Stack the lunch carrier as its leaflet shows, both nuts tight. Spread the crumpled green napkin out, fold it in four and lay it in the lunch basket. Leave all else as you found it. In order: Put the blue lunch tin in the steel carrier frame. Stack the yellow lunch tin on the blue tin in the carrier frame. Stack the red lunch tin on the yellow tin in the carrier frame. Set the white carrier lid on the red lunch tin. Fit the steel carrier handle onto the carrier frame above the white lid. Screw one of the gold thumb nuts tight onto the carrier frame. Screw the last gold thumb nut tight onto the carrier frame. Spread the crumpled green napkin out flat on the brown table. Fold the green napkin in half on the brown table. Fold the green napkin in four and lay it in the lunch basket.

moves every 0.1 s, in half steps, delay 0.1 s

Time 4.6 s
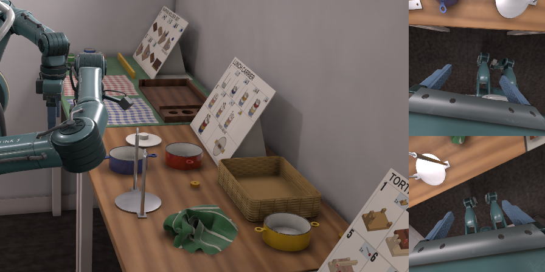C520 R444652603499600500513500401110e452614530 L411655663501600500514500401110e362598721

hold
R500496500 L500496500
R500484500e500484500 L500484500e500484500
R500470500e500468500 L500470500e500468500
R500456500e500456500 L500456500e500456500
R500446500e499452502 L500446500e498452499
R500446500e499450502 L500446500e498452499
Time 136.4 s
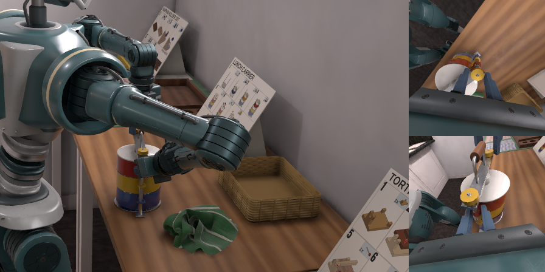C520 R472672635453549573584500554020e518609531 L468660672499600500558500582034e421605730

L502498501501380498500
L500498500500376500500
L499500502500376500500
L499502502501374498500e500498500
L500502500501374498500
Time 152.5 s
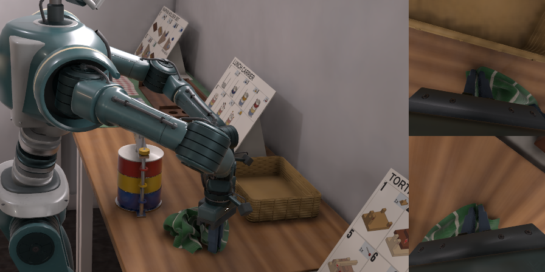C520 R521704596501600500450500413007e509612532 L525704646500600501534500406007e479626698

R500512500500498500500 L501506498498498499495
L501506498497496501500
R501512498502496501500
L500506500500496500500
R501512498500498500500
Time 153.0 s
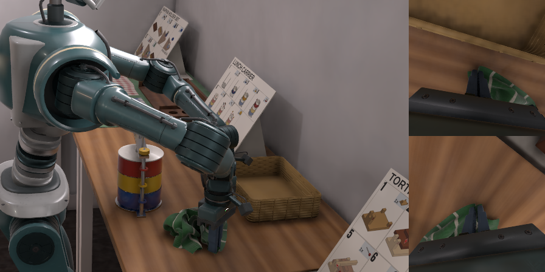C520 R521704596500600500452501412006e509612532 L526704646500600500536500407002e479626699

hold
hold
R500494500 L500488500e504484505
R500474500 L500466500
R498452503500498500495e497476491 L498448503
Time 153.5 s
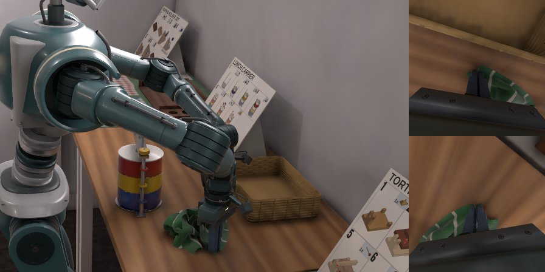C520 R521703596500600500452500412005e509611531 L526702646501600500537500407002e479623700

R494442506e497472491 L490444508
R488442511500496500500e499470494 L483444515
R484444516500494500500 L477444520
R477438523500486500500 L467438528
R473428530500480500500 L457430536502502501500
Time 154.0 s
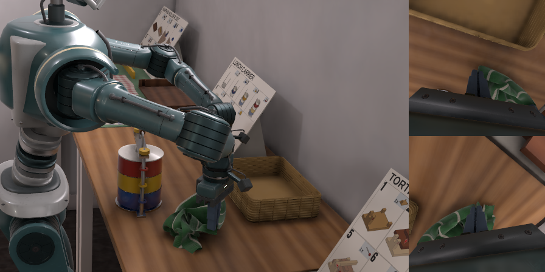C520 R518687599501600500457500410002e509604530 L521687649501600500537499407002e478615709

R469420535500476500500 L451422541
R467420535500478500500 L448422542
R466420537500478500500 L448422542
R466420537499480502500 L448422542501502503500
R469420539499478502500e514456536 L449420543e466450554
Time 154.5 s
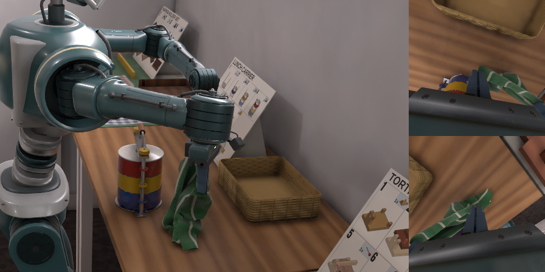C520 R510666609501600500476500403002e511596535 L507666660501600500536500407002e471605725

R470420540500478500500 L450422546
R474422543500476500500 L450422549500502500500
R476422547500476500500 L453422553
R484424552499474502500 L459426557
R493426560499470502500 L465428563
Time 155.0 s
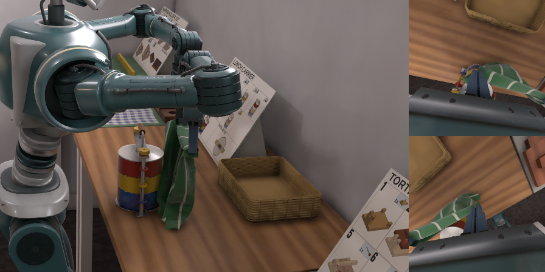C520 R504646620501600500497500400002e515585546 L495646673501600499534499406002e459594739

R500428565500468500500 L469430571502502501500
R503432567500468500500e508462568 L471432575
R505436564500468500500e503464564 L472438570502502501500
R507444558500472500500 L477444564
R507456543498478499500 L482456553
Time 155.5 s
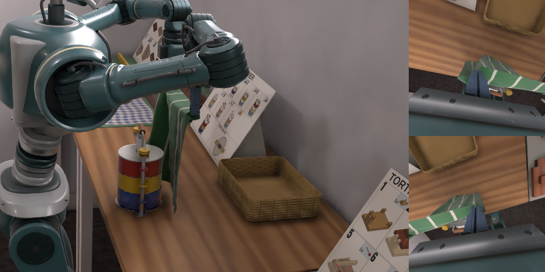C520 R504628638500600501525501403002e516576563 L488628690501600498532498405002e443588749

R505470528498486499500 L489470538503500502500
R505486511 L493486522
R506498499497498498500
R507502493
hold
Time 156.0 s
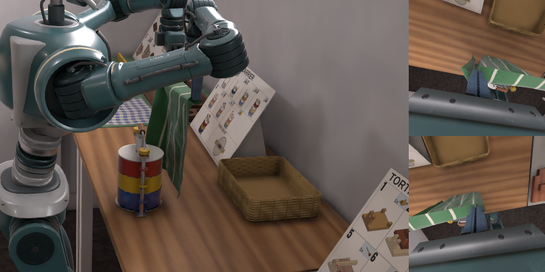C520 R504624642500600501533501406002e516575568 L486624694501600499532498405002e439588751

hold
hold
hold
hold
hold
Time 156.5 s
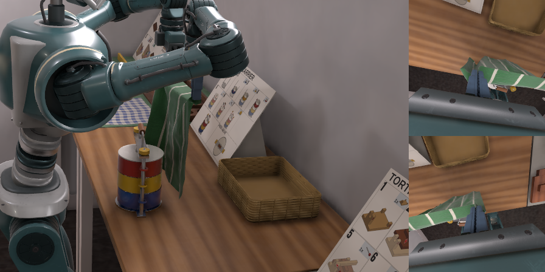C520 R504624642500600501533501406002e516575568 L486624694501600499532498405002e439588751

hold
hold
hold
hold
hold
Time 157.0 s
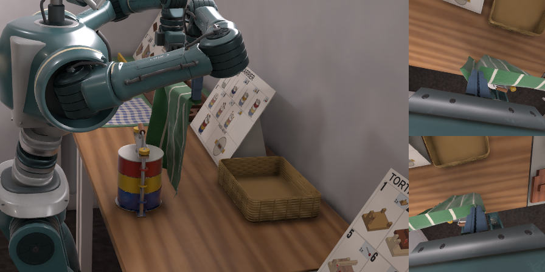C520 R504624642500600501533501406002e516575568 L486624694501600499532498405002e439588751

B500502501
B500507504
B500513508
B500520511
B499525513
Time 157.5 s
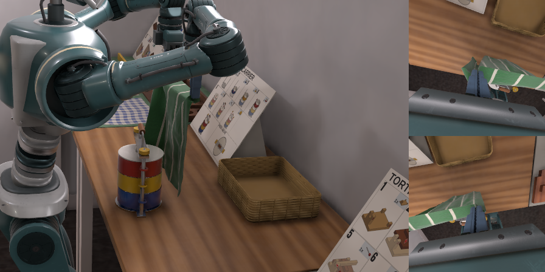C520 R502624648500600501535501406002e516575574 L483624700501600499534499406002e435587756

B499529516
B499532518
B500535520
B500537520
B499538520
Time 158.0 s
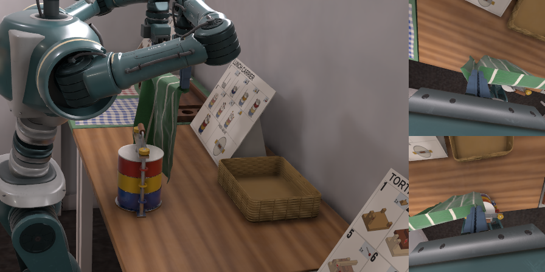C520 R494624670500600501541501409002e513575597 L472624720501600499540498408002e420587773

B499537520
B499534519
B499531518
B499528516
B500524514
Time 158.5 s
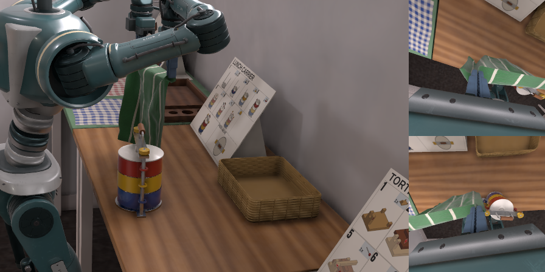C520 R484624692500600501547501412002e508575620 L459624740501600499546498411002e404588789

B500519510
B500513507
B500507503
L501502503
hold
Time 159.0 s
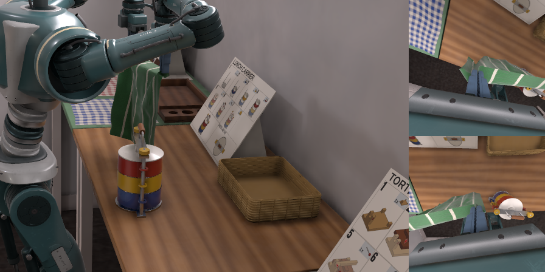C520 R481624699500600501549501413002e506575627 L454624747501600499548498412002e398588794

hold
hold
hold
R500500500500500500500 L500500500500500500500
hold
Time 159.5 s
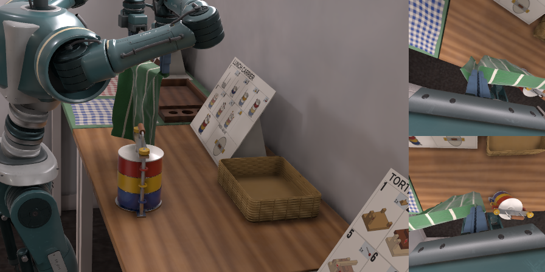C520 R481624699500600502549502413002e506575627 L454624747501600498548498412002e398588794

hold
hold
hold
hold
hold
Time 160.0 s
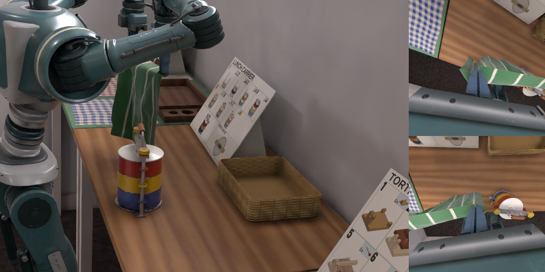C520 R480623699499600502549502413002e506575628 L454624747501600498548498412002e398588794

hold
hold
hold
hold
hold
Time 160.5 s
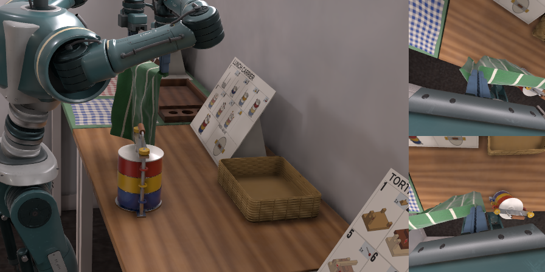C520 R480623699499600502549502413002e506575628 L454624747501600498548498412002e398588794

hold
hold
hold
hold
hold
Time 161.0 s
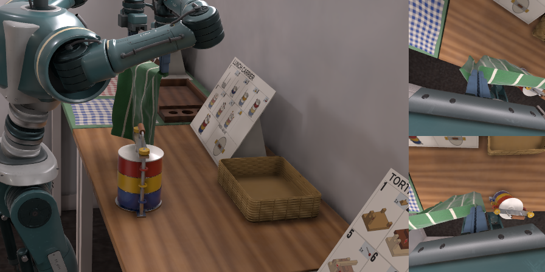C520 R480623699499600502549502413002e506575628 L454624747501600498548498412002e398588794

hold
hold
hold
hold
hold
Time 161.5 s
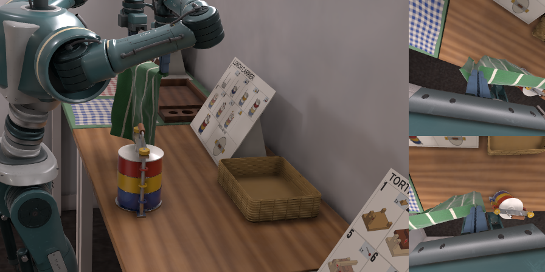C520 R480623699499600502549502413002e506575628 L454624747501600498548498412002e398588794

R485504497496504502500 L486504503499502504500
R462506496494506508500 L467506507496504509500
R435508497491508513500 L443506510493506517500
R417510498488510518500 L427506511493508522500
R406512497486510522500e492498540 L417508512492510526500
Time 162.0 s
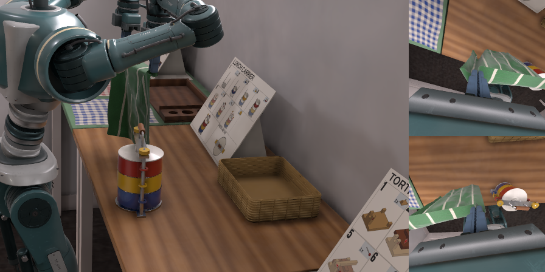C520 R468624699491600497545501411002e505575633 L444624748492599494544498410002e392589796

R400512495486512524500 L412508513491510528500
R397510496486512524500 L411508515491510528500
R397510496488512525500 L411508515492510526500
R404510496487512523500 L416506514494510527500
R415508494488510521500 L426504513496508524500
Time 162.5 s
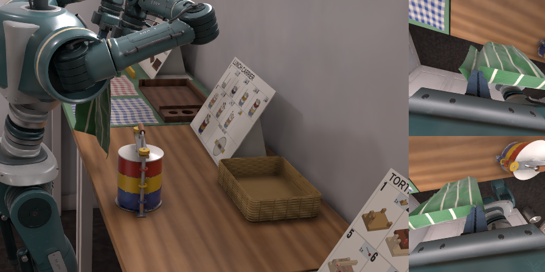C520 R442626700469594489535501407002e503576644 L421626751470594487536498407002e378594798

R435506493492508516500e492506526 L443504513497506519500e465498498
R458508494493506510500 L462506510498504513500e471492497
R492520497494502506500 L491518511502504508500e496498499
R521536502 L517532514e516506501
R546554507 L542550521e529510503
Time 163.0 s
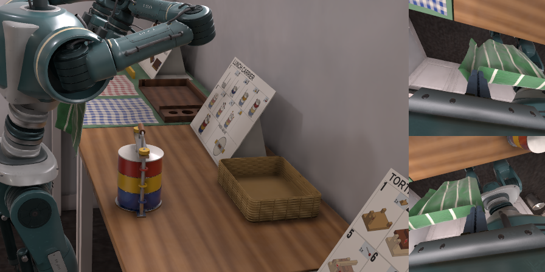C520 R433630701460591487532501405002e502580648 L415629752461591486532499405002e374594798

R558568510 L554564524
R563574511 L558572525
R564576512 L561574524
R564576512 L561574524
R564576512e508538496 L561574524503500499500
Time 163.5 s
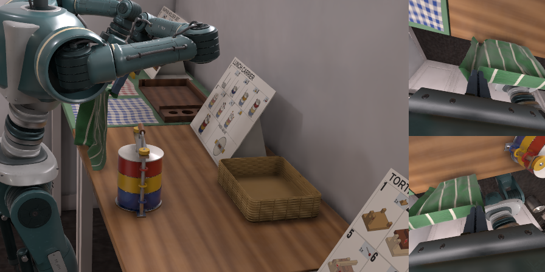C520 R448647705459590487532501405002e506591646 L429646757460590486532499405002e384599798

R567578511e507534493 L560576526
R567578511 L560576526
R567578511 L563576525
R567574511 L563572525
R567572511498502496500 L561572527
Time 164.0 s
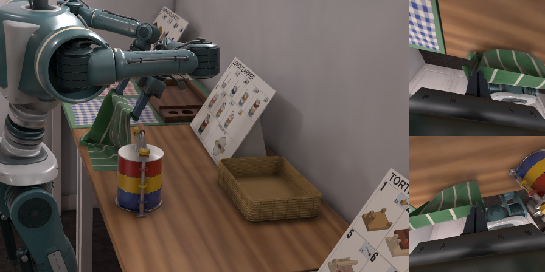C520 R463665710459590487532501405002e507601646 L445665763460590486532499405002e397606796

R567570511 L561570527504500498500
R569570512497500493500 L563566525505500496500
R569566512498500492500 L563562525504500493500e549518480
R570562511499500490500 L564562526506500492500
R573560513501500488500 L568558528506500492500
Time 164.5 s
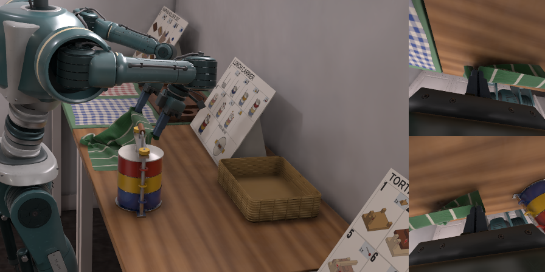C520 R479681716463592489531501405002e506610650 L461680768464592486532499405002e410612791

R573558513501500488500 L566558527507500493500
R573558513499500490500 L566558527507500493500
R572558512498500489500 L567556526506500492500
R569556512499500487500 L565552525507500490500
R560546511501500488500 L556546521507500490500
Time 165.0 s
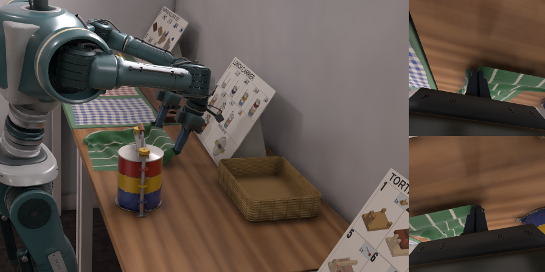C520 R496694721470595490532501405002e501617656 L478694774470595489532499405002e422619782

R553540511501500488500 L549540516507500490500
R549534513502500487500 L545534511508500488500
R547534517503502485500 L548532508507500486500
R544530517504502483500 L547528505506500484500
R535526516503500485510 L541524503503500488510
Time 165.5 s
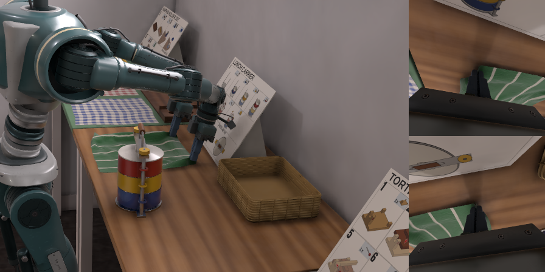C520 R508702726480598493532500405002e496622663 L490702777480598493532500405002e430624775

R525518502 L520520509503500492500
R512512489502500497520 L504514515502500497516
R509506480 L496506521e499496502
R507504478500500500516 L494504520500500500515
R510504478 L493504522
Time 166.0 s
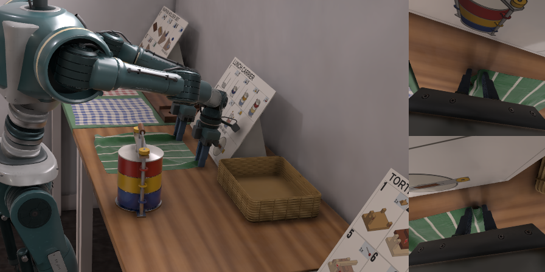C520 R511704724484599495532500405033e497622661 L491704780484598494532500405033e431624773

R507504478498500499511 L493504522500500500511
R507504478 L491504520
R507504483 L493504517
R506504487 L495504511
hold
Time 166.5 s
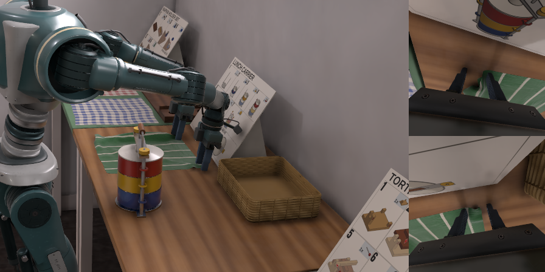C520 R513704720484599495532500405044e500621657 L490704784484599494532499405045e430624774

hold
hold
R501478498 L497476505
R499450497498502499500 L495448504502502501500
R488426497501512498500e526444476 L489426498503512499500
R474422492501528498500 L474424492501528498500
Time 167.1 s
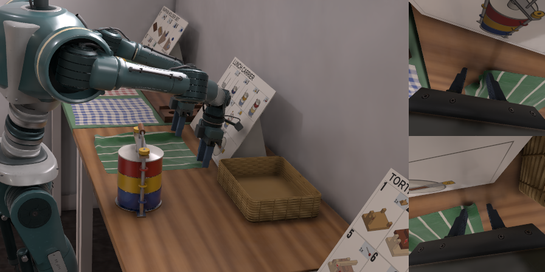C520 R513698720485599494531499405044e503615654 L490697785484599495531500405044e427620779

R457438488501554496500 L457438488501554496500e444452551
R445458485501578491500 L443458484500578493500
R437470482499588490500 L437470479499588490500
R434470480499592490500 L434472477497592491500
R431472480498592492500e503454488 L434474477494590491500
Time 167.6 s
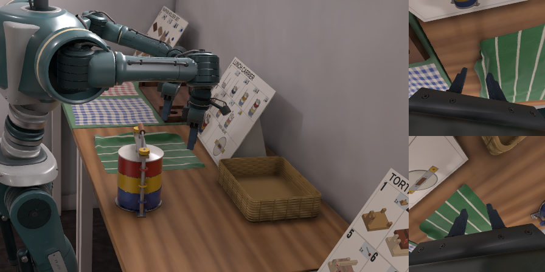C520 R500684716491600502473500404044e508602644 L477684781490599504473501404044e409611792

R432474479496594492500e497450501 L434474477493592493500
R435474478494592494500 L435474475493590493500
R436476477493588496500 L437476475493586496500
R447478482495572497500 L448478480492570497500
R463486487494552498500 L464484485494550498500
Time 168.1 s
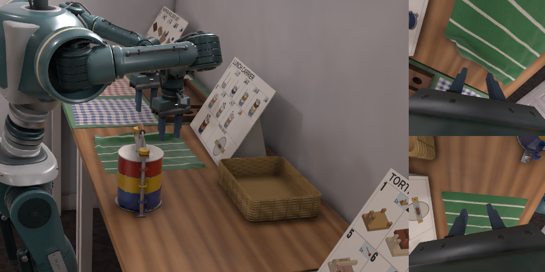C520 R483677710500600502412501452044e507591645 L460677774499600502412501452044e390607797

R480494494497528501500 L481492492497526501500
L492498497499510502500
R500500500500502500500
L500500500500500500500
R500500500
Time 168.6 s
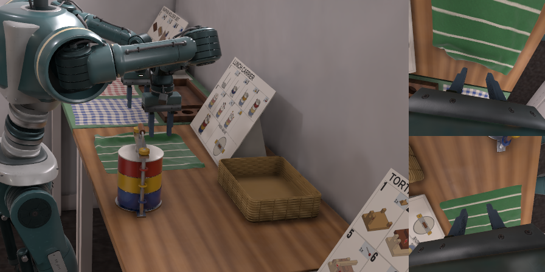C520 R480676709501600500405501468044e506590646 L457676773500600500405500468044e388607798

hold
hold
hold
R499522504500500500540
R499548509500502500540
R498568513499502502540
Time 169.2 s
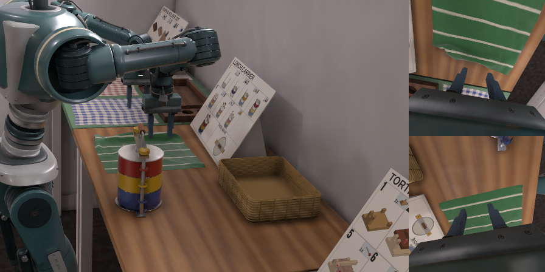C520 R480681710501600500405500469057e506593648 L457676773500600501405500468044e388607798

R497576515500502500540
R496580517502502501534e491544528
R497576515 Le503496499
R499562512
R498546506
